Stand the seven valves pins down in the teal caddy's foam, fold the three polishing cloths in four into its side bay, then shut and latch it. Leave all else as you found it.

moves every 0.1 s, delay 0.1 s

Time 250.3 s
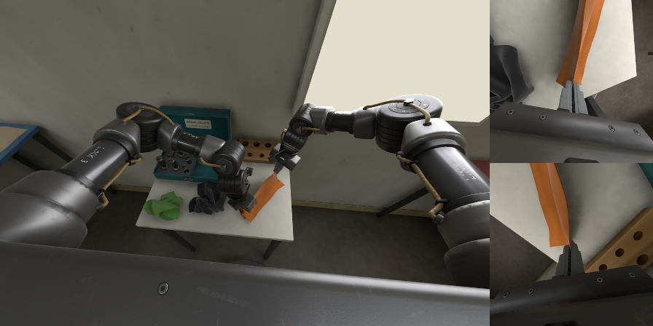C555 R534668356483599498423489563002e585568323 L500668315517599502577488437002e434579332 E505555

R491512507501499498500 L492513506499499502500
R491512508501499497500 L493512506499499503500
R492513507501499497500 L493513507499499503500
R492513507501499497500 L493513507500499503500
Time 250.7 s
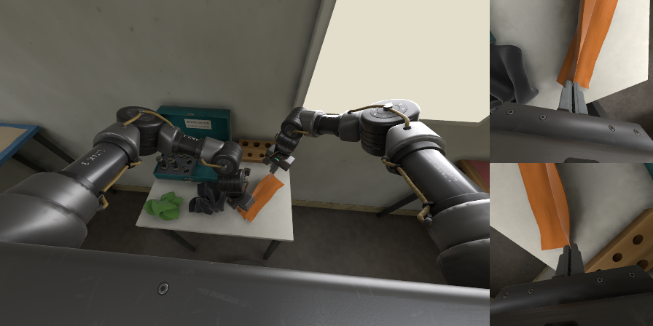C555 R530673359486599499422490562002e578571324 L498673317514599500578489438002e433582332 E505555

R492513507502500497500 L492513506500499503500
R492512507502500497500 L492511506499499503500
R492511507501500497500 L493510506
R493509507 L493509507500500502500
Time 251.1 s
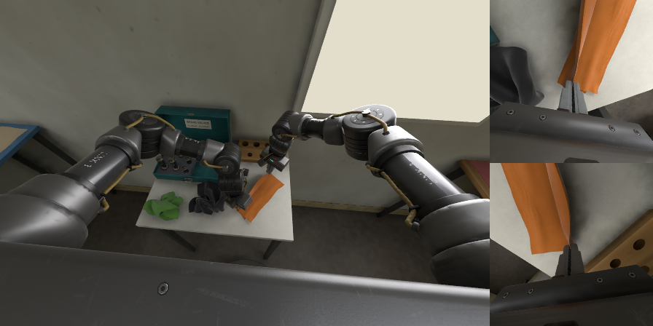C555 R527678362490599501422492561002e569575324 L495678320510600500579492439002e433584331 E505555

R492508507500499498500 L493508507500500502500
R493507506500499498500 L493507506500500502500
R493506506500500498500 L493506506500499502500
R494504505500500498500 L494505505
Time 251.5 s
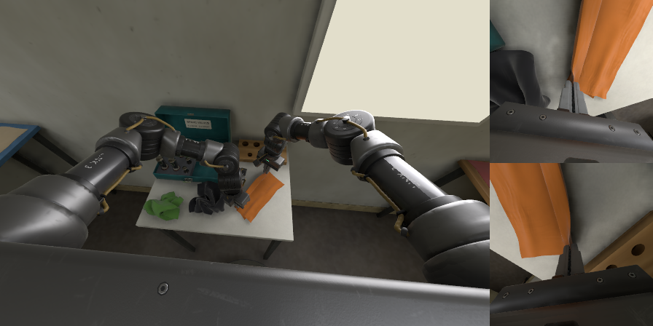C555 R524681365493600500421494561002e560578323 L492681322507600499579494439002e433585330 E505555

R495503504500500498500 L496504504501500502500
R497502502 L497503502
L499502501500500501500
hold
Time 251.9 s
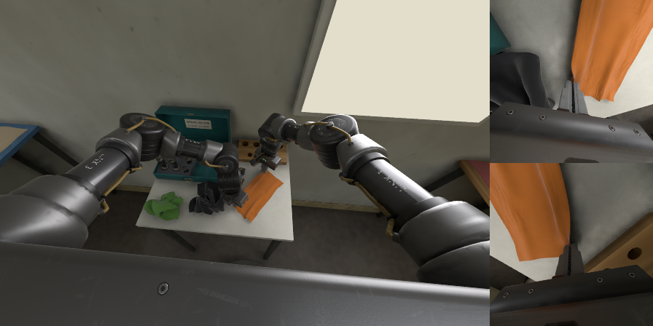C555 R522683366495600500421496561002e553580321 L490683324505600500579496439002e433586330 E505555

L500501500
hold
hold
hold
R501501501
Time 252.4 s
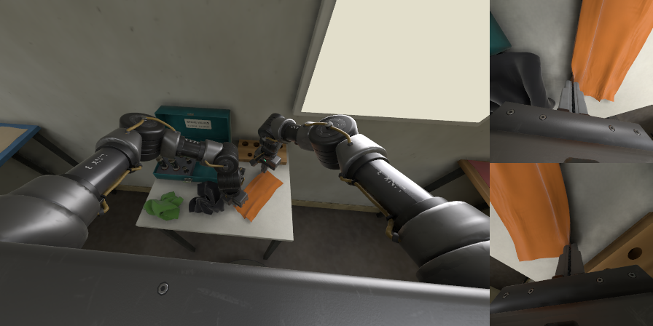C555 R522683366495600500421496561002e553580321 L490683324505600499579495439002e433585330 E505555

hold
hold
R500501500
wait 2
R500500500500500500510 L500501500500500500510
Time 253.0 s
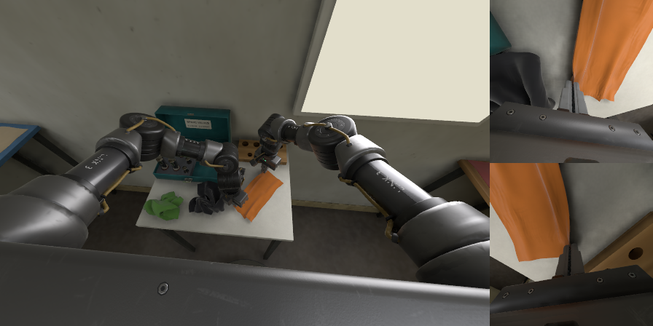C555 R523683367495600500421496561002e553580321 L490683324505600499579495439002e433585330 E505555

R499500500500500500506 L499501501500500500506
hold
hold
hold
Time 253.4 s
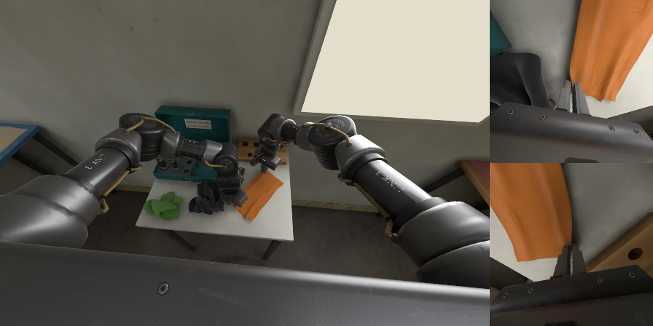C555 R522683366495600500421496561006e553580321 L490683324505600499579495439006e432586330 E505555

hold
R500500501500500500507 L500499500500500500507
hold
R499498501 L499499501
R498496501 L498497501
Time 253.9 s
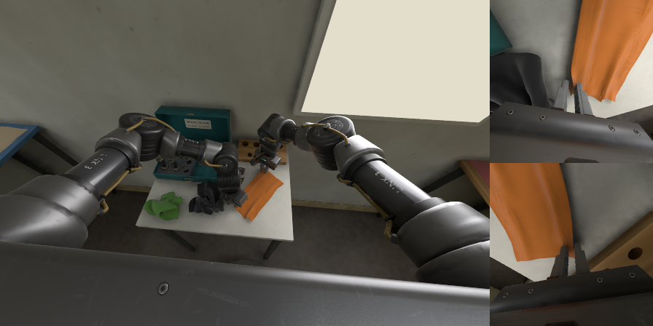C555 R522683367495600500421496561013e552580321 L490683324505600499579495439013e432585330 E505555

R497493502 L498494501
R497491502 L497490501
R496489502 L497488502e497489504
R497488502500500500503 L496488502500500500503
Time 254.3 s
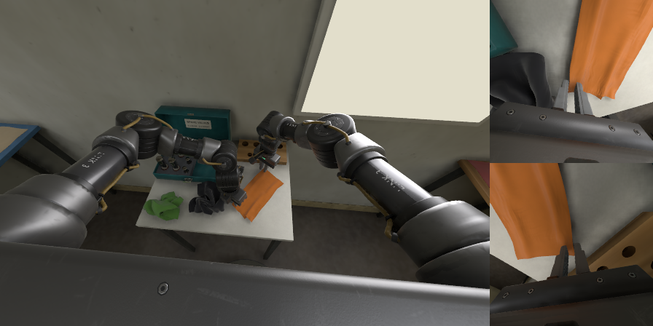C555 R521680368495600500421496561013e552579321 L489680325505600499579495439013e431584331 E505555

R497488502 L497489502
R498489501 L498490502
R499492499500501500505 L499492502500501500503
R502494498500503500500 L500494504500503500500
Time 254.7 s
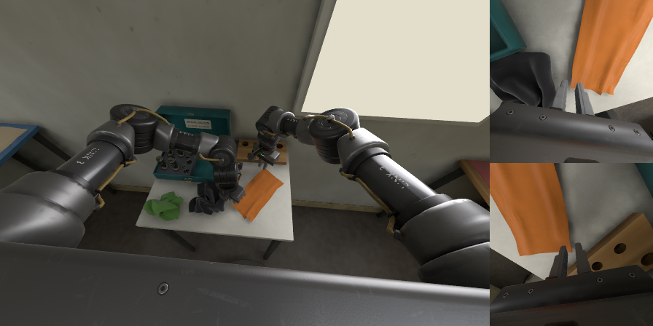C555 R520676368495600500421496561019e552576322 L488676326505600499579495439019e430580332 E505555

R504496494500505500504 L501496506500505500504
R507497490499508500500 L502497507501508500500
R509497485499512501503 L502497508501512500503
R511497482499516501500 L502497509501516500500
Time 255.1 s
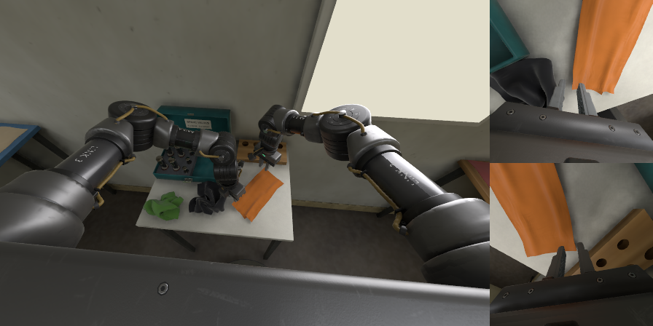C555 R522675365495600500426496567026e557574324 L488675328505600500574496433026e430578333 E505555

R511497480499518501504e532496501 L502497510501518500504
R512498478498519500500e529499499 L502497511502519500500
R512498477498520500503 L501497511502520499503
R511498476498521500500 L501498512502521499500
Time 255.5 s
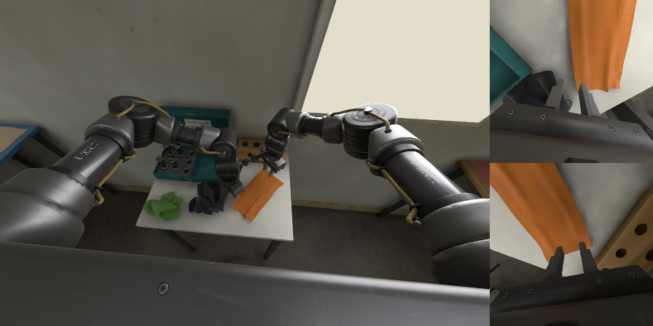C555 R526674358494600500445497583033e570573324 L489674332505600500555497417033e431576333 E505555

R510498476498522501503 L502498512502522499503e506489503
R509498477498521501500 L503498511502521500500e508489503
R507499480498520501504 L503499510502520500504
R505500482498518500500 L503500509501519500500
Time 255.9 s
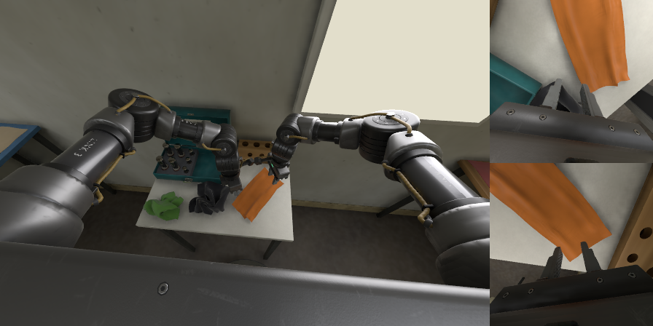C555 R530673349493600500471498596040e581576322 L489673337506600501529499404040e433572335 E505555

R502500484498518500500 L503500508501518500500
R499500486499517500500 L503500507501517500500
R498501487499517500500 L505501506500516500500
R497502487500517500500 L507502506500516500500
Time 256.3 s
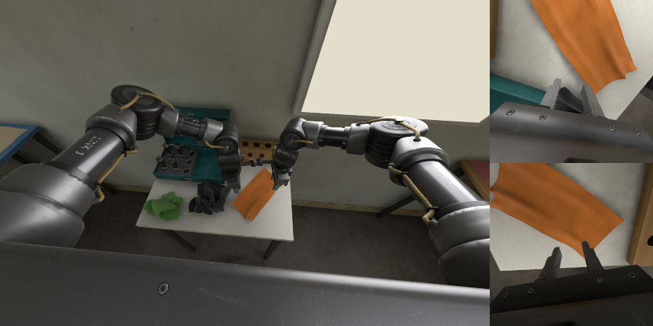C555 R531673343493600500495500600040e586578320 L491673340507600500505500400040e435570335 E505555

R497503488500517499500 L509502506500517500500
R496504488500517499500 L510503506500518500500
R495504489500517500500 L511503505500518500500
R495504489500517500500 L512504505501517501500
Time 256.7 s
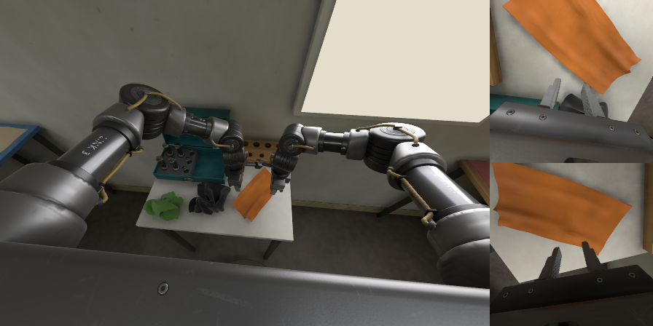C555 R530674338494600501519500598040e587582319 L494674342506600498481500402040e439569335 E505555

R495504489499517500500 L513504505501516501500
R495504489499517500500e496506499 L513504504500516500500e521497498
R496504491500516500500 L512504504500516500500
R495504491500514499500 L512504504500515500500
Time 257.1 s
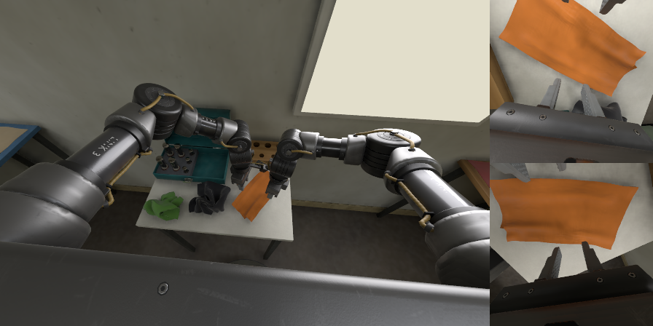C555 R528676334495600502541500591040e586585318 L499676344505600497460500408040e447569335 E505555

R495504492500512499500 L510504503500513500500
R495504493500511500500 L510503503500511500500
R496503494500510500500e497499501 L508503502500510500500
R497502495500508500500e496494503 L507502502501508500500
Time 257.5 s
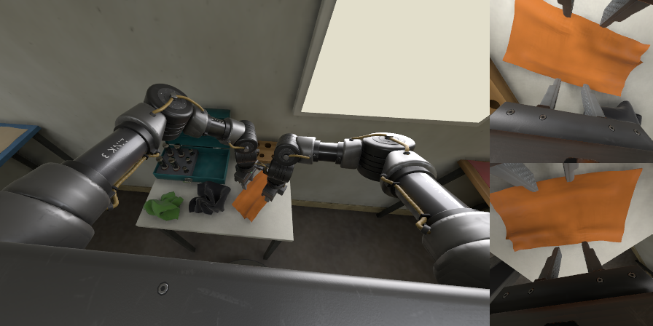C555 R526677331495600503555500583040e585588317 L503677345505600497444500417040e454569334 E505555

R498501497500506500500e497494503 L504502501501506500500
hold
R500500499 L500500500
hold
